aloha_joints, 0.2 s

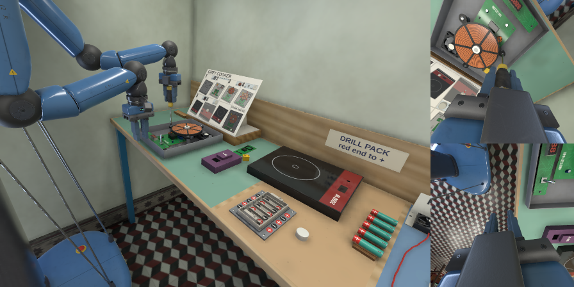R joints -16 -12 117 0 -105 -82, 348 -139 972, 1 0 -100, 99 15 1, 24. L joints -17 30 75 0 -105 -132, 588 63 1039, 0 0 -100, -53 85 0, 30. Torso joints 845. Base. Camera 80 -840 1295, 61 67 -43, 76 -65 7
[-0.289, 0.531, 1.302, 0.005, -1.833, -2.297, 0.32, -0.282, -0.203, 2.042, -0.002, -1.836, -1.436, 0.26, 0.845, 0.000, 0.000, 0.000]

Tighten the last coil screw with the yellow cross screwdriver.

[-0.287, 0.524, 1.295, 0.003, -1.820, -2.355, 0.00, -0.282, -0.199, 2.039, -0.002, -1.838, -1.436, 0.26, 0.845, 0.000, 0.000, 0.000]
